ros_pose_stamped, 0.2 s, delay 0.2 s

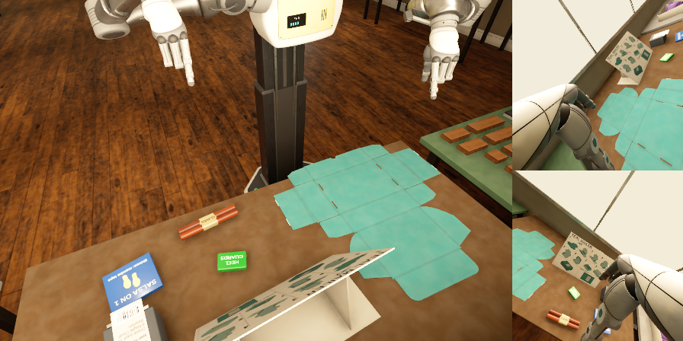R 403 -474 1298, 0 0 -100, 100 0 0, 71, tips 9 -10 133, 17 108 136, 7 47 80, -11 44 71. L 532 166 1145, 9 -5 -99, -86 51 -11, 73, tips 9 10 133, 16 -110 135, 6 -47 80, -11 -43 72. Base. Camera 1080 -537 1595, -68 21 -70, 37 93 -8
right_pose: {position: {x: 0.4034, y: -0.4741, z: 1.2979}, orientation: {x: -0.707, y: -0.707, z: 0.000, w: 0.001}}
right_gripper: {position: 0.0714}
right_thumb: {thumb_x: 0.0087, thumb_y: -0.0101, thumb_z: 0.1330}
right_index: {index_x: 0.0169, index_y: 0.1077, index_z: 0.1357}
right_middle: {middle_x: 0.0068, middle_y: 0.0472, middle_z: 0.0804}
right_ring: {ring_x: -0.0107, ring_y: 0.0436, ring_z: 0.0714}
left_pose: {position: {x: 0.5321, y: 0.1663, z: 1.1446}, orientation: {x: -0.495, y: 0.867, z: -0.045, w: 0.028}}
left_gripper: {position: 0.0728}
left_thumb: {thumb_x: 0.0087, thumb_y: 0.0102, thumb_z: 0.1330}
left_index: {index_x: 0.0164, index_y: -0.1103, index_z: 0.1349}
left_middle: {middle_x: 0.0064, middle_y: -0.0473, middle_z: 0.0801}
left_ring: {ring_x: -0.0110, ring_y: -0.0431, ring_z: 0.0719}
base: {forward: 0.0000, left: 0.0000, turn_left: 0.000}

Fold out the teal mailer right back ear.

right_pose: {position: {x: 0.4035, y: -0.4742, z: 1.2976}, orientation: {x: -0.707, y: -0.707, z: 0.000, w: 0.001}}
right_gripper: {position: 0.0715}
right_thumb: {thumb_x: 0.0088, thumb_y: -0.0099, thumb_z: 0.1331}
right_index: {index_x: 0.0168, index_y: 0.1122, index_z: 0.1338}
right_middle: {middle_x: 0.0071, middle_y: 0.0474, middle_z: 0.0803}
right_ring: {ring_x: -0.0111, ring_y: 0.0433, ring_z: 0.0710}
left_pose: {position: {x: 0.5293, y: 0.1675, z: 1.1426}, orientation: {x: -0.501, y: 0.864, z: -0.037, w: 0.024}}
left_thumb: {thumb_x: 0.0088, thumb_y: 0.0099, thumb_z: 0.1331}
left_index: {index_x: 0.0163, index_y: -0.1125, index_z: 0.1346}
